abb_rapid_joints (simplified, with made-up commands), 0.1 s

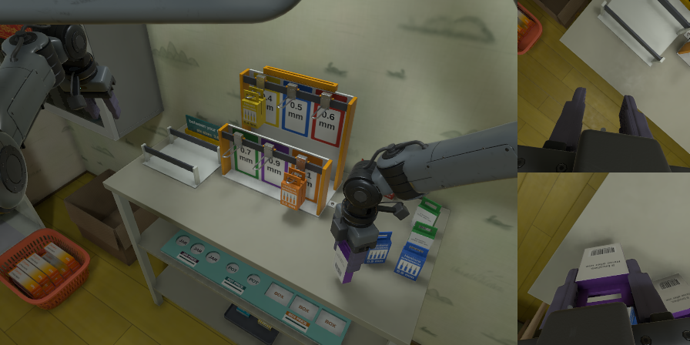R joints -29 39 -29 95 -24 -47 -44, 121 -288 105, -3 2 -100, 95 30 -2, 51. L joints -22 -4 11 121 -23 -78 12, 366 270 322, 34 0 -94, 0 -100 0, 40. Torso joints 737. Base. Camera -356 -109 753, 76 2 -65, 2 -100 -1
T_ROB_R: MoveAbsJ [-29.4,38.8,-28.9,95.0,-23.5,-47.2,-44.4], v10, fine, tool0;
T_ROB_R: g_MoveTo 50.6;
T_ROB_L: MoveAbsJ [-22.2,-4.1,11.2,121.3,-23.3,-78.2,11.8], v10, fine, tool0;
T_ROB_L: g_MoveTo 40.1;
Set_torso [737.4];
Set_base [0.0,0.0,0.0];

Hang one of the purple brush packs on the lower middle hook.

T_ROB_R: MoveAbsJ [-29.6,31.1,-19.6,98.0,-33.6,-55.3,-29.2], v400, fine, tool0;
T_ROB_R: g_MoveTo 49.0;
T_ROB_L: MoveAbsJ [-22.2,-4.0,11.1,121.2,-23.2,-78.1,11.9], v10, fine, tool0;
Set_base [0.1,0.1,0.0];
